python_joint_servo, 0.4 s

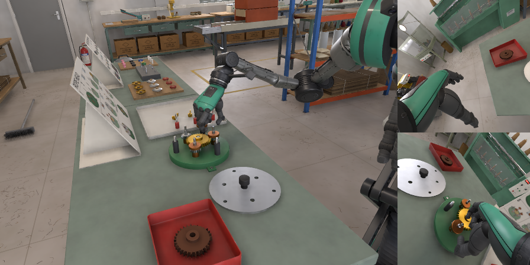R joints -11 38 46 110 62 -84 -27, 373 -518 70, -1 -1 -100, 99 15 -1, 30, tips 16 16 107, 16 78 108, 6 43 74, -10 40 66, -21 40 59. L joints 105 29 -78 115 65 -97 82, 461 1 264, 0 0 -100, -100 0 0, 96, tips 15 12 123, 21 -106 124, 4 -106 125, -13 -107 122, -28 -104 102. Torso joints 234. Camera 891 87 468, -54 -71 -46, -77 63 -6
right.servo_j([-0.195, 0.663, 0.808, 1.925, 1.082, -1.460, -0.470])
right.gripper.move(0.030)
right.move_thumb(0.016, 0.016, 0.107)
right.move_index(0.016, 0.078, 0.108)
right.move_middle(0.006, 0.043, 0.074)
right.move_ring(-0.010, 0.040, 0.066)
right.move_little(-0.021, 0.040, 0.059)
left.servo_j([1.831, 0.500, -1.369, 2.006, 1.131, -1.702, 1.430])
left.gripper.move(0.096)
left.move_thumb(0.015, 0.012, 0.123)
left.move_index(0.021, -0.106, 0.124)
left.move_middle(0.004, -0.106, 0.125)
left.move_ring(-0.013, -0.107, 0.122)
left.move_little(-0.028, -0.104, 0.102)
torso.move(0.234)

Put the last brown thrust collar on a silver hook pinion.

right.servo_j([-0.191, 0.649, 0.860, 1.962, 0.951, -1.464, -0.248])
right.gripper.move(0.029)
right.move_middle(0.006, 0.043, 0.073)
right.move_little(-0.022, 0.040, 0.059)
